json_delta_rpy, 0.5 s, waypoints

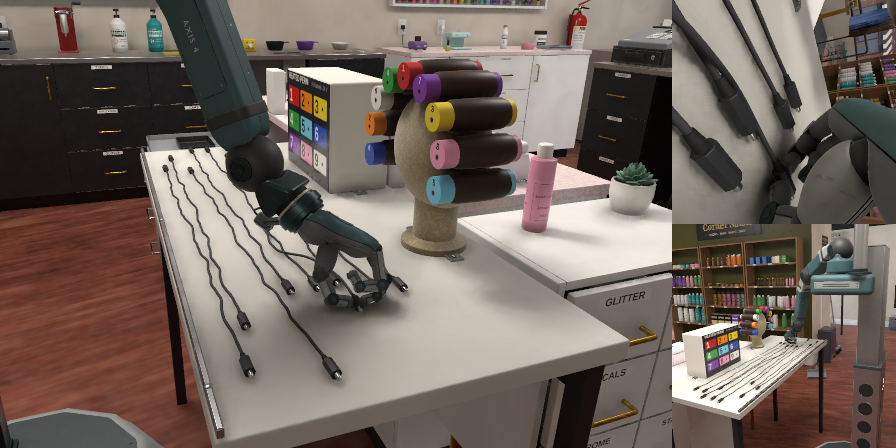R 522 -447 -1, -5 -53 -84, 99 -15 4, 2, tips 17 34 105, 18 58 107, 7 44 73. Camera 254 -1036 370, 34 87 -36, 93 -36 2

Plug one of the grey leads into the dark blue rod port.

{"arm": {"position": {"x": -2.4, "y": 0.1, "z": 10.7}, "rotation": {"roll": -0.6, "pitch": 0.6, "yaw": 0.5}, "grip": 0.00, "thumb": {"thumb_x": 4.2, "thumb_y": 23.7, "thumb_z": -14.3}, "index": {"index_x": 5.4, "index_y": -22.1, "index_z": -15.2}, "middle": {"middle_x": 0.0, "middle_y": 0.1, "middle_z": -5.2}}}
